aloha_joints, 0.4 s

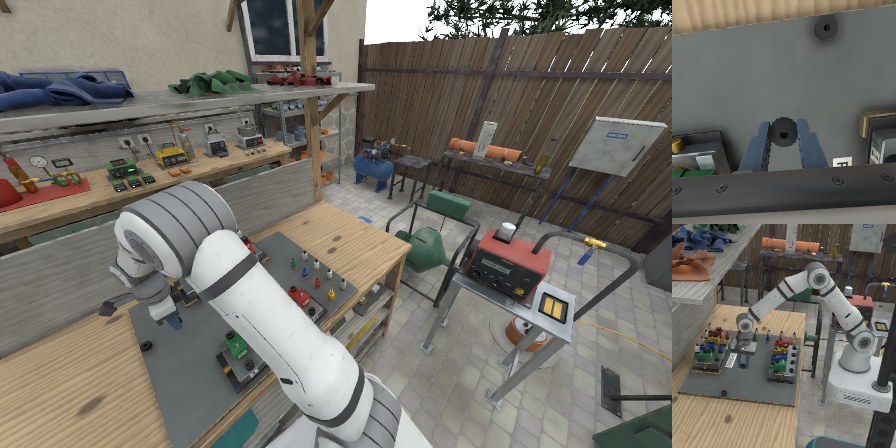R joints -27 34 97 0 48 -71, 563 251 121, 1 0 -100, 99 13 1, 26. Torso joints 540. Base. Camera -5 98 728, 65 -49 -58, -60 -80 0
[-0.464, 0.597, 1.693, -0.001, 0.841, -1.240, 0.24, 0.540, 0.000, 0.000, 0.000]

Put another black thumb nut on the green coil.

[-0.423, 0.363, 2.024, 0.000, 0.752, -2.085, 0.16, 0.540, 0.000, 0.000, 0.000]
